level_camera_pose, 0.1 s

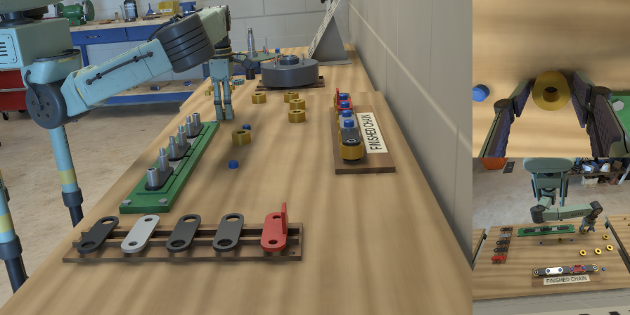R -61 358 1404, 0 100 0, -14 0 -99, 56. Base. Camera 380, -3 33 94, 100 9 0
R485590601500600500486500401056 B500500500

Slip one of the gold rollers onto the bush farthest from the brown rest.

R485590601500600500486500401032
